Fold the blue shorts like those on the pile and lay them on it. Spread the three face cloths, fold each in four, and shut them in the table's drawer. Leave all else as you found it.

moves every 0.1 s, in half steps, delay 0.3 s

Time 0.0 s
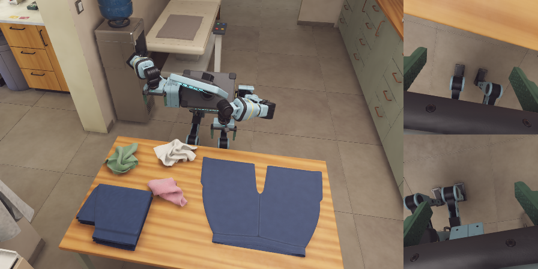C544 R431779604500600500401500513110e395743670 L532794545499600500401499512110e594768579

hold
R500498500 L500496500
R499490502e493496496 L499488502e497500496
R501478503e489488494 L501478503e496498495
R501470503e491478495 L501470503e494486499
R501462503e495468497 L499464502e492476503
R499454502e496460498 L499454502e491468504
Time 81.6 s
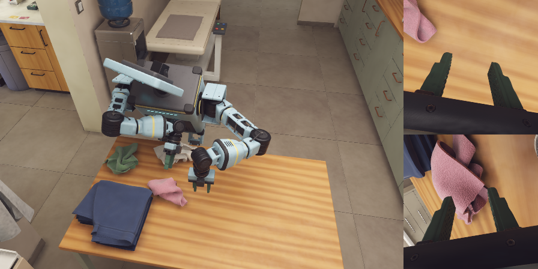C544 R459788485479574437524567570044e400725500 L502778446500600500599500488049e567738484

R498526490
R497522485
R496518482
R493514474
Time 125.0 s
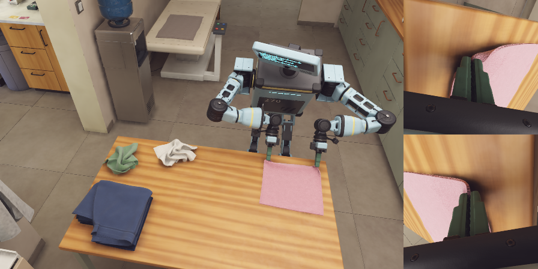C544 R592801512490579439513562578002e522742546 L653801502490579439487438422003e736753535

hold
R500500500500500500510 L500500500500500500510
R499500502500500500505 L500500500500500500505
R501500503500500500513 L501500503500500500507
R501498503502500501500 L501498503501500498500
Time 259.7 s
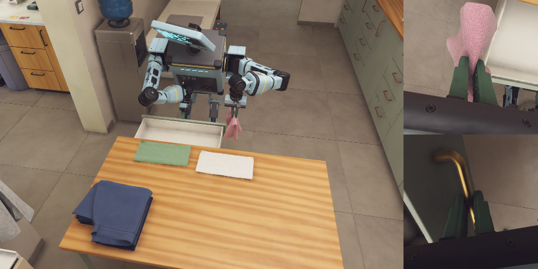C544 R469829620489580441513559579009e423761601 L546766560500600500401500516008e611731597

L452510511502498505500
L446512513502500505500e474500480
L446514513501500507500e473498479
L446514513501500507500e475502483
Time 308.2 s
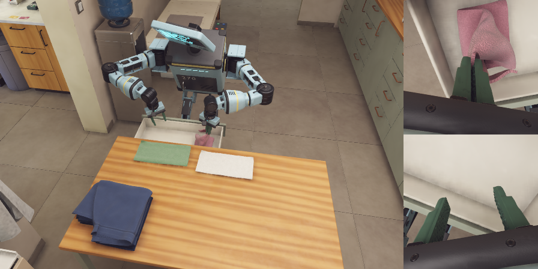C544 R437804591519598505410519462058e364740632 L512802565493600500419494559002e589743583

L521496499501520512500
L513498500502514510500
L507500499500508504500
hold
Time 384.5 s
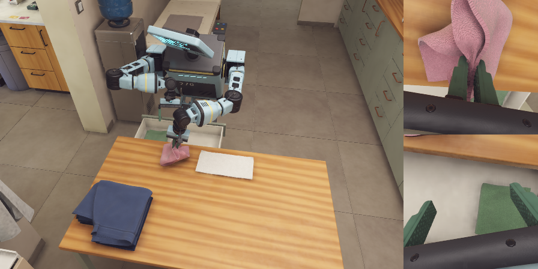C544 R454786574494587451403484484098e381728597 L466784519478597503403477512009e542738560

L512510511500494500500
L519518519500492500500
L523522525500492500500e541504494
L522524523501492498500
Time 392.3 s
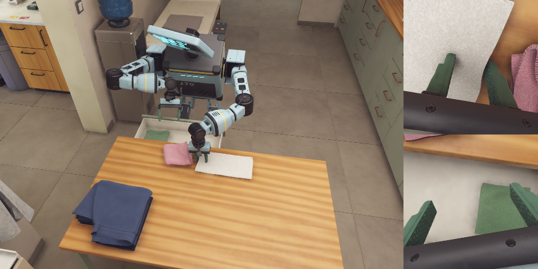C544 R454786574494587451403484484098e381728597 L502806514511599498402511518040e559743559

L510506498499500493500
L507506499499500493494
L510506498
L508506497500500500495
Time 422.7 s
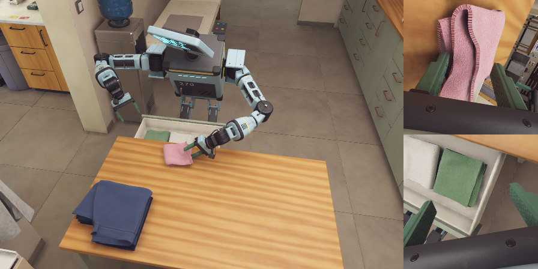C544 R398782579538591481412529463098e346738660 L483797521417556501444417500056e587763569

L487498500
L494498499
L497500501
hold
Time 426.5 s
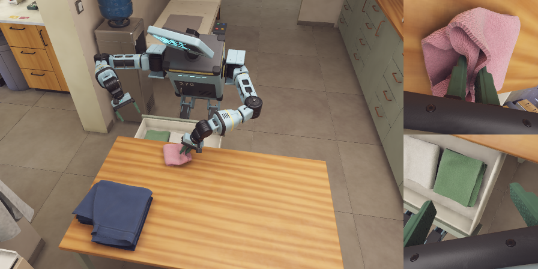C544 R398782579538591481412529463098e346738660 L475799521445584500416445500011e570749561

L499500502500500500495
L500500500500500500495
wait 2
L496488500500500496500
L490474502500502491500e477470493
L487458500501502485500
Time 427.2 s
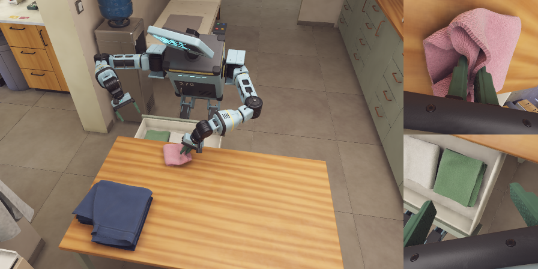C544 R398782579538591481412529463098e346738660 L475799521445584500416445500009e571749561

L487448500501502480500
L493444501499502479500
L501442498498502481500
L508440497498504481500
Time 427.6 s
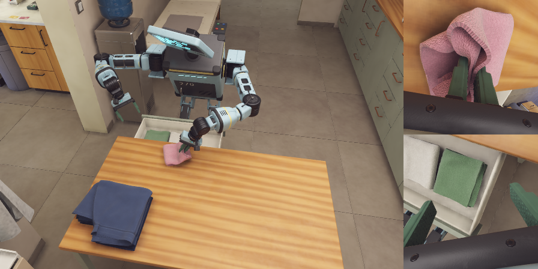C544 R398782579538591481412529463098e346738660 L473794521451587501413451501009e566744560

L510438498499504484500
L514438498499504484500
L517440498499504484500
L520442497499504484500
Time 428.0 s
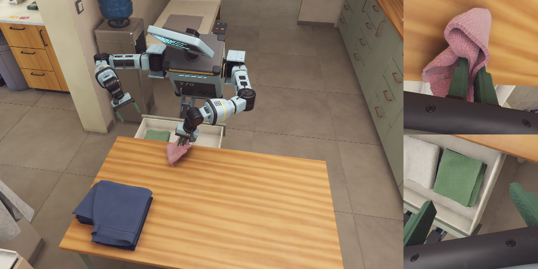C544 R398782579538591481412529463098e346738660 L473781521464593501407464503009e559734559

L522446496499504484500
L527448496499504484500
L530450495498504486500
L534450495498504486500
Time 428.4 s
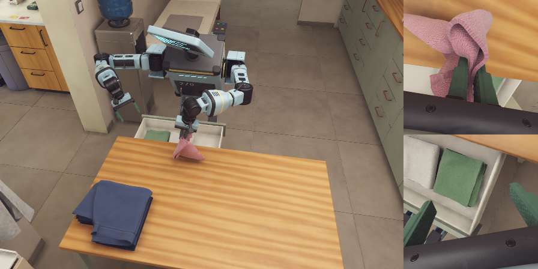C544 R398782579538591481412529463098e346738660 L477768520475597502403475506009e555725560

L542450493500504487500
L547454493500504487500
L551456493497502487500
L554460492497502487500
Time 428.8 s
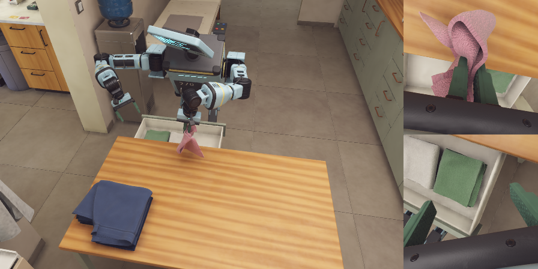C544 R398782579538591481412529463098e346738660 L482758519484599501402484508009e552718562

L554464492500504487500e510472512
L552468491500504487500
L552470491498502486500
L556474491497502487500
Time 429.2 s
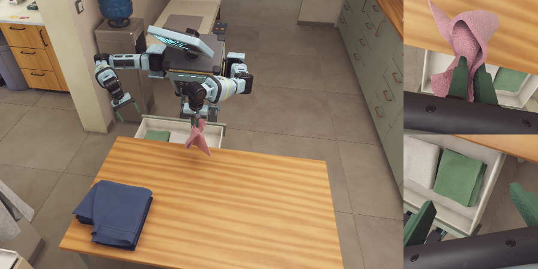C544 R398782579538591481412529463098e346738660 L494747517494600500401494511009e555712564

L556476491497504487500
L559478490497504487500
L559478490499502488500
L562480489499502488500
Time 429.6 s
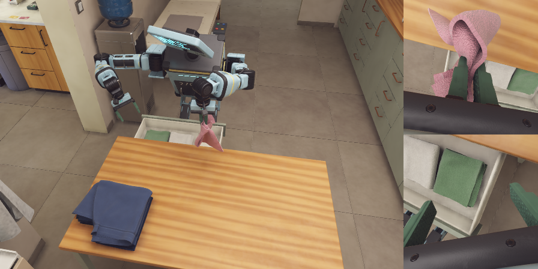C544 R398782579538591481412529463098e346738660 L506740515503600500401503513009e557707566

L562484489497504487500
L552490491499502488500
L537494494499502493500
L518498496500502496500
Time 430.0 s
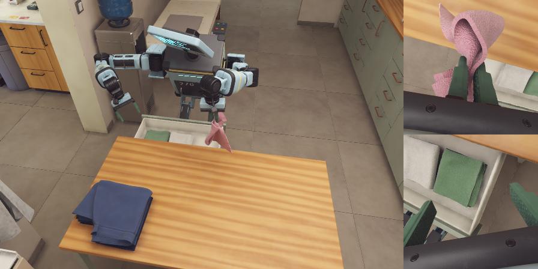C544 R398782579538591481412529463098e346738660 L518736513511599499402511515009e562705567

hold
hold
hold
hold
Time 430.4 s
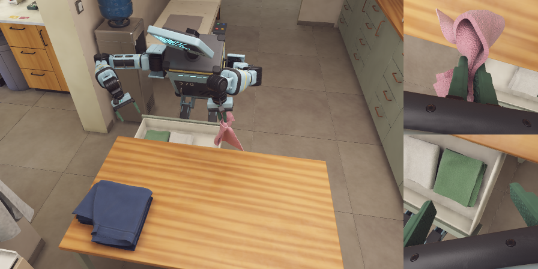C544 R398782579538591481412529463098e346738660 L528734511517599498403517517009e565704568

hold
hold
hold
hold
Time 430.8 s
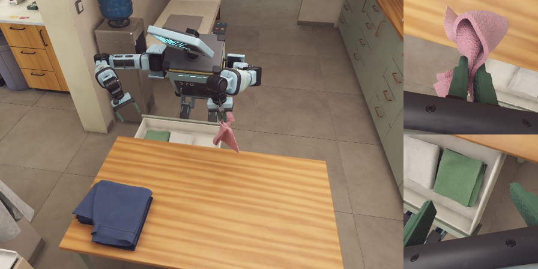C544 R398782579538591481412529463098e346738660 L528734511517599498403517517009e565704568

hold
hold
hold
hold
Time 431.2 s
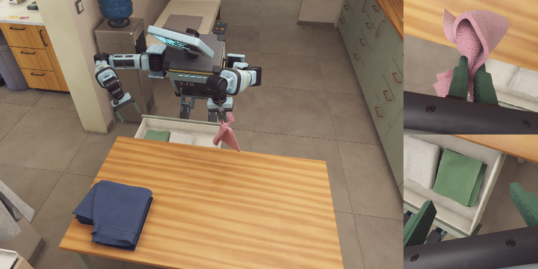C544 R398782579538591481412529463098e346738660 L528734511517599498403517517009e565704568

hold
hold
hold
hold
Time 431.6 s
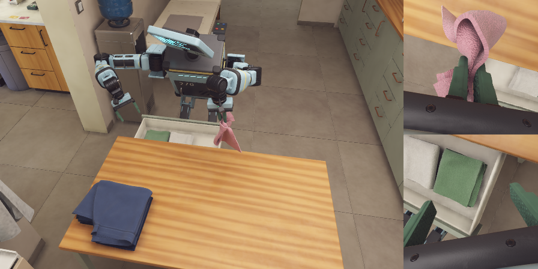C544 R398782579538591481412529463098e346738660 L528734511517599498403517517009e565704568

hold
hold
hold
hold
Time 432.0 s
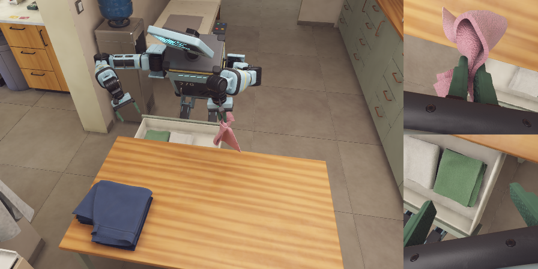C544 R398782579538591481412529463098e346738660 L528734511517599498403517517009e565704568

hold
hold
hold
hold
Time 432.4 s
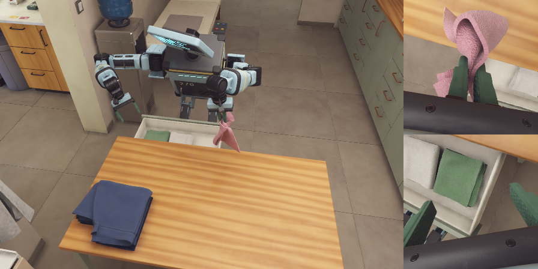C544 R398782579538591481412529463098e346738660 L528734511517599498403517517009e565704568

hold
hold
hold
hold
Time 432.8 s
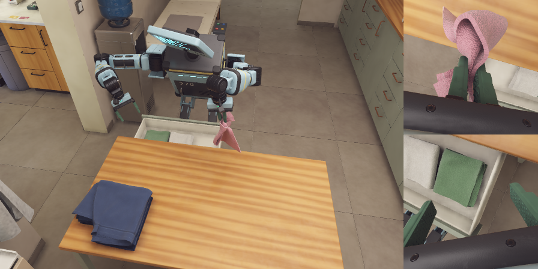C544 R398782579538591481412529463098e346738660 L528734511517599498403517517009e565704568

hold
hold
hold
hold
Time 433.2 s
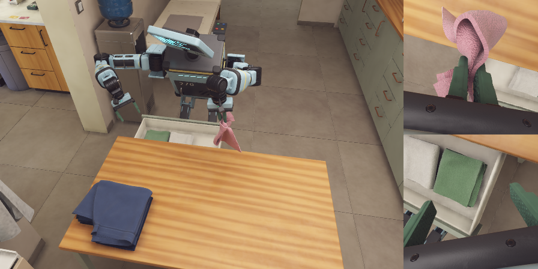C544 R398782579538591481412529463098e346738660 L528734511517599498403517517009e565704568

hold
hold
hold
hold
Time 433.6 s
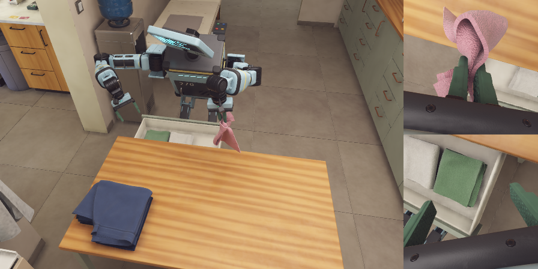C544 R398782579538591481412529463098e346738660 L528734511517599498403517517009e565704568

hold
hold
hold
hold
hold
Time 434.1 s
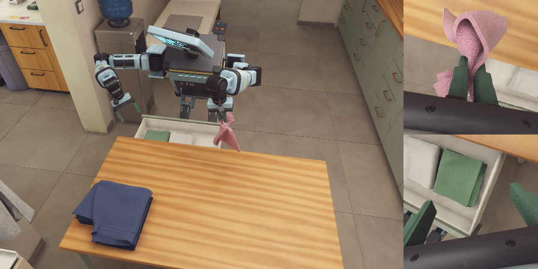C544 R398782579538591481412529463098e346738660 L528734511517599498403517517009e565704568

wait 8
R512496495497500501500 L496502503500494500500
R527490487494500503500 L491506504499488502500
R544484480492502507500 L484510505499482502500
R556480475491504509500 L480512508499478502500
R561480473489504508500 L478514509500474504500e495494504
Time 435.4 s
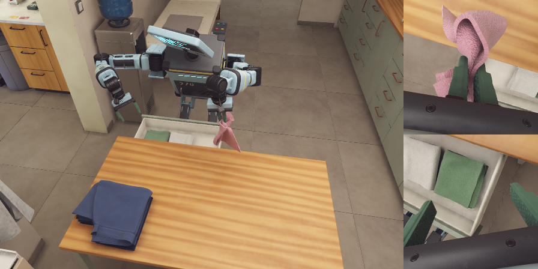C544 R399782579538591481412529463098e346738659 L527734511517599498403517515009e565704568

R562480476489502508500 L478514509499472506500e497488505
R561480478488502510500 L478512509497472505500e498492504
R562478476488502510500 L478512507500474504500
R564480477489502508500 L478514507500474504500
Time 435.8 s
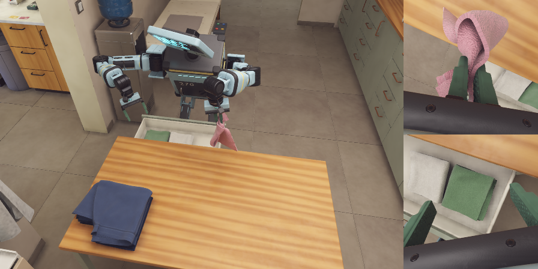C544 R410778574532591474410521463098e347736650 L523737513515599500401515499009e564705568

R565480479487502507500 L478514507499474506500
R566478482486500506500e529474440 L478514509499474506500
R568476481485496503500 L478512509499474506500
R570478482483494498500 L478514507498474504500
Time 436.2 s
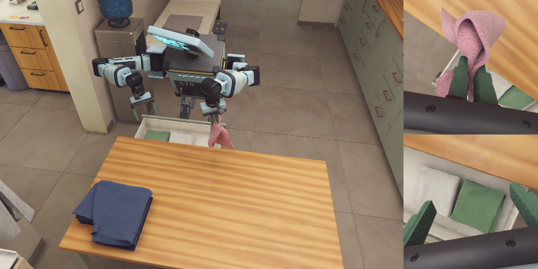C544 R426773568524590464408510463098e351733636 L518740515510599502403511477009e563704568

R570480482482492495500 L479514505498474504500
R572478483484490496500 L478512507498476504500
R574478484484488496500 L478512507495476504500
R574478484482490495500e536482456 L478514507495476504500
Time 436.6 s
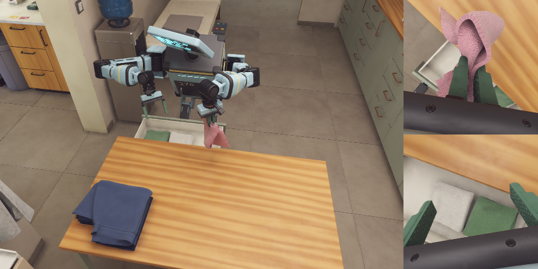C544 R441768564524585454409504459098e357728623 L513743516506600503409507459009e563705567

R574478484482490495500 L480514508497476505500
R574478487481490497500 L480512508498474504500
R572478488481490497500 L479512505498474504500
R559482490486492497500 L482510504498480504500
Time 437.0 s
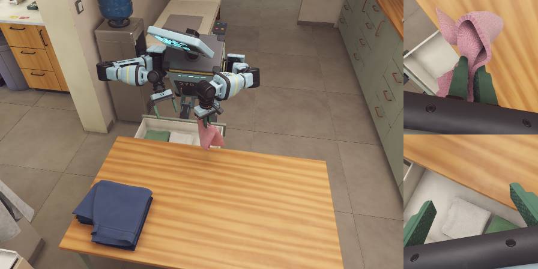C544 R457763560531578446412501452098e365725613 L508746518503600501418503443009e563706567

R542488493490494497500 L488508505498486504500
R522494496
L498500499
hold
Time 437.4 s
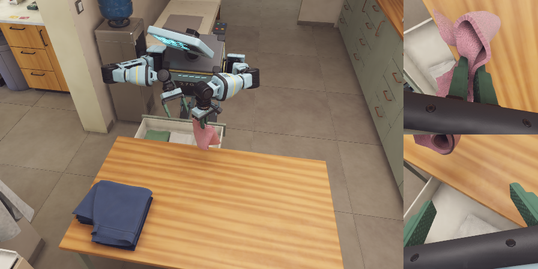C544 R470759558536571440416497447098e375723603 L504748519501600501427501431008e563707567

hold
hold
L502498501500498500500
hold
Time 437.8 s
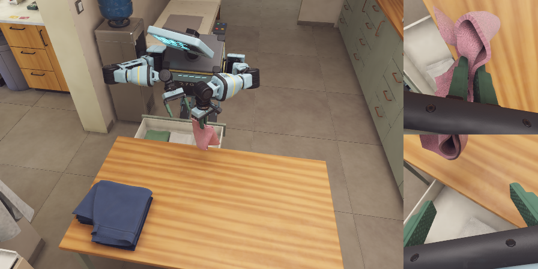C544 R473758557537570439416496446098e377723601 L504749519500600500429500430008e563707567

L500500500
hold
hold
hold
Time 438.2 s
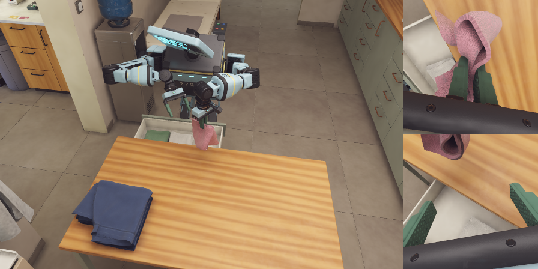C544 R473758557537570439416496445098e376723601 L504749520500600500429500429008e563707567

hold
hold
hold
hold
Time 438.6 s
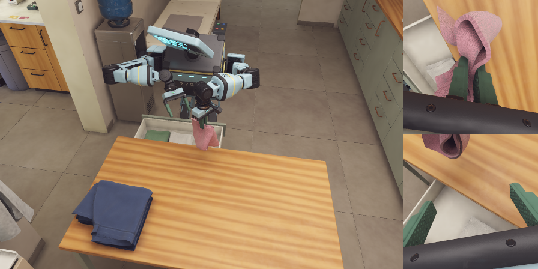C544 R473758557537570439416496445098e376723602 L504749519500600500429500429008e563707567

hold
hold
hold
hold
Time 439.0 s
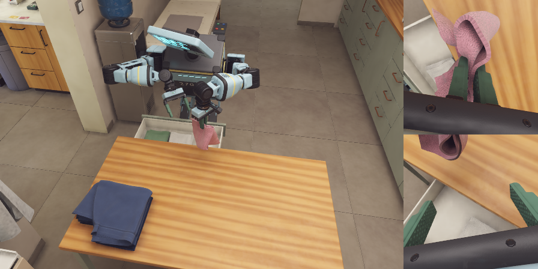C544 R473758557537570439416496446098e376723602 L504749519500600500429500429008e563707567

hold
hold
hold
hold
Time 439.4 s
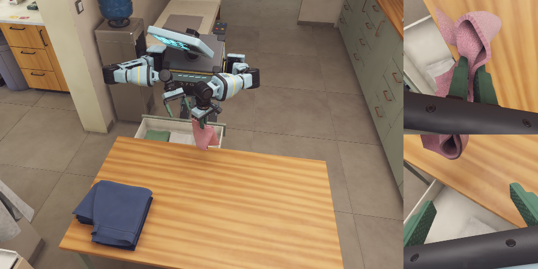C544 R473758557537570439416496446098e376723602 L504749519500600500429500429008e563707567

hold
hold
hold
hold
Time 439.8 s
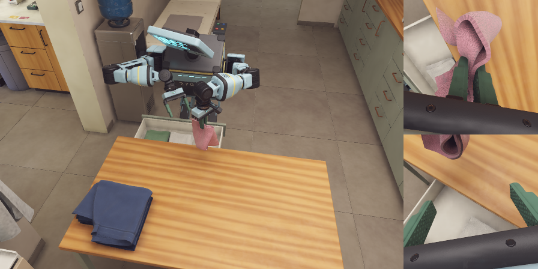C544 R473758557537570439416496446098e376723602 L504749519500600500429500429008e563707567

hold
hold
hold
hold
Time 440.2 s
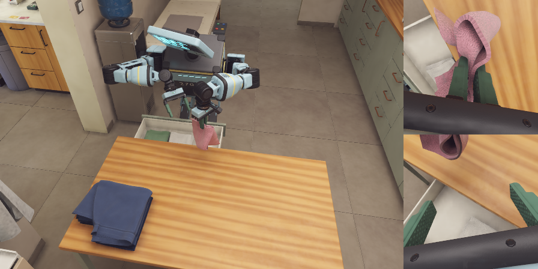C544 R473758557537570439416496446098e376723602 L504749519500600500429500429008e563707567

R502498501499502493497
R503498499500504487500
R504498497501506480494
R506498497502508474487
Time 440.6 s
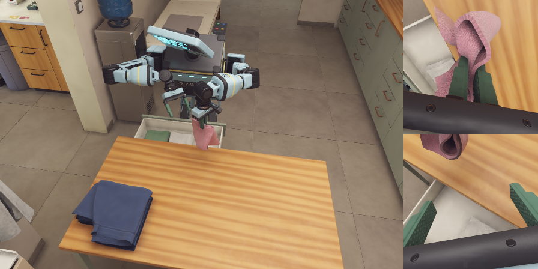C544 R473758557537569438416497446096e376723602 L504749519500600500429500429008e563707567

R510498498504508471500
R510496498501508471493
R511496497501508471500
R512496495501508471493e494530503
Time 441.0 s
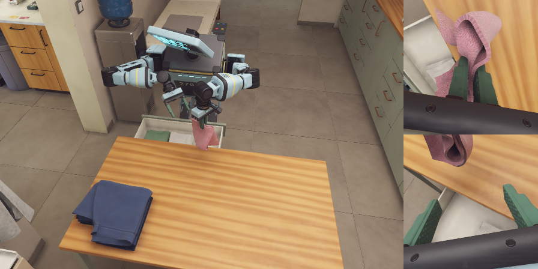C544 R474758557545563437414512450082e374728603 L504749519500600500429500429008e563707567

R513496493501510471500e495528502
R513496496503510472493
R514494494504506471500
R515496492504504471494
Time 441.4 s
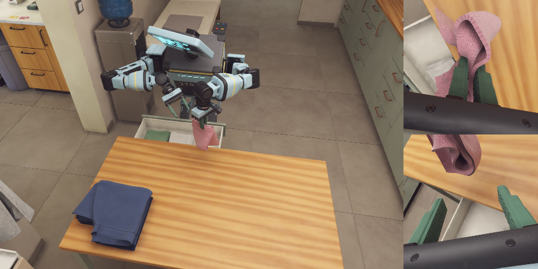C544 R477757556554553435416531456068e372735604 L504749519500600500429500429008e563707567

R516494490506504471500
R520494488508502472493
R521492481507500470500
R522490475507500470493
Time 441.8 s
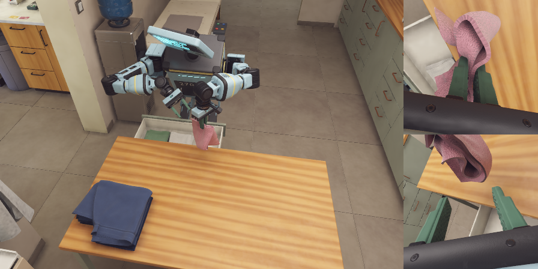C544 R480756555561543434423551462055e371743604 L504749519500600500429500429008e563707567

R523488473508500472500
R526486471508500472494
R527486469508502471500
R525486468508502472496
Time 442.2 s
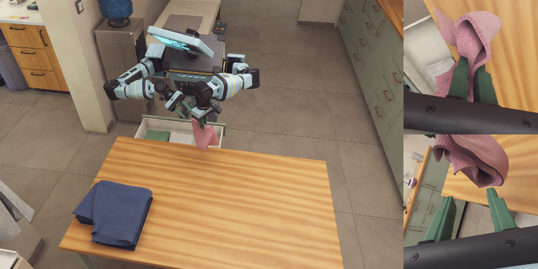C544 R484754551568534435434567465041e373751603 L504749519500600500429500429008e563707567

R521490473505500478500
R517492480502500483500
R509494491503500490500
R502498496
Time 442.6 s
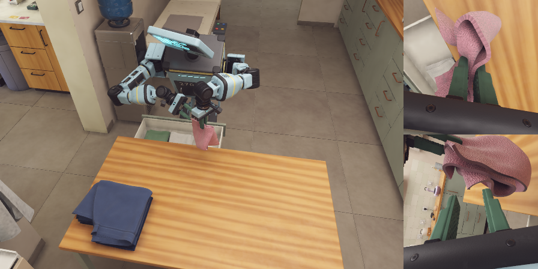C544 R491751543574521437451582470031e378759600 L504749519500600500429500429008e563707567

hold
hold
hold
hold
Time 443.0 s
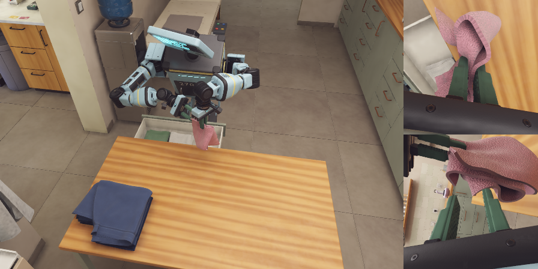C544 R493750541576518437457586472031e381762599 L504749519500600500429500429008e563707567

hold
R507502499
R513504497500500500495
R519506494
R525508490e523504487
R526508489e525506486
R524506488e525504486
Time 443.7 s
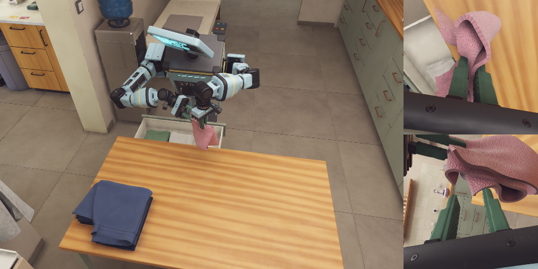C544 R494750541576518437457585472031e382762599 L504749519500600500429500429008e563707567

R523508485e523504487
R523506482e523502487
R522504480e524502488
R521504477e522502489
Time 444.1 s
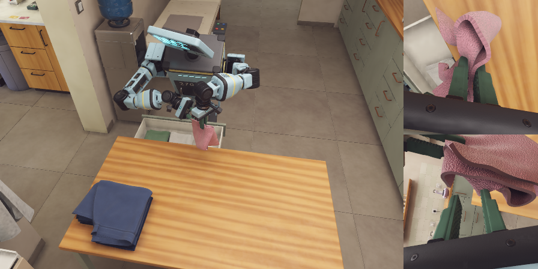C544 R500752538576518437457585472026e387764596 L504749519500600500429500429008e563707567

R516504481e519498490
R509502487e513498493
R505498494e506498497
Re503500499
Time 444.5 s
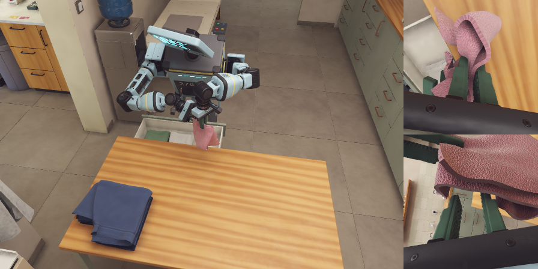C544 R504753534576518437457586472026e392764593 L504749519500600500429500429008e563707567

hold
hold
hold
hold
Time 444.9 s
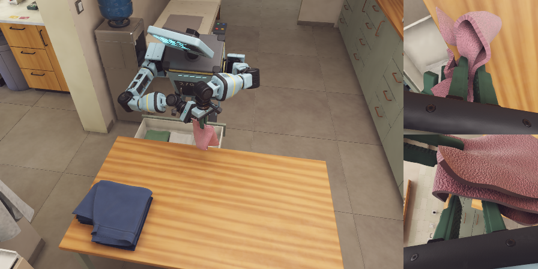C544 R506753533576518437457585472026e394764592 L504749519500600500429500429008e563707567

hold
hold
hold
hold
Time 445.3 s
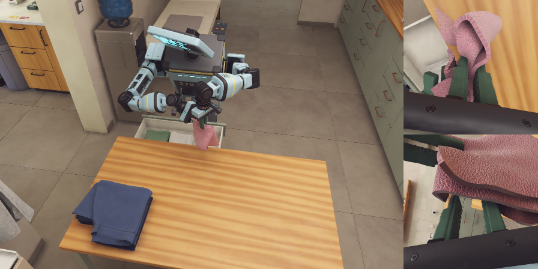C544 R506753533576518437457585472026e394764592 L504749519500600500429500429008e563707567

hold
hold
hold
hold
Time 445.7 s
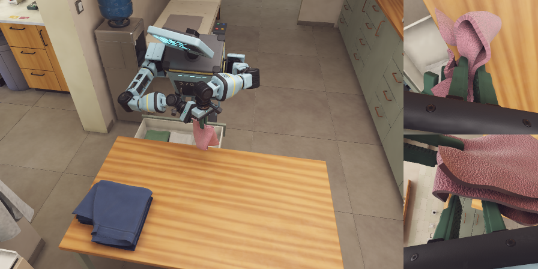C544 R506753533576518437456585472026e394764592 L504749519500600500429500429008e563707567

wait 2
R491498504
R482496509
R476494517
R476494526
R478498529
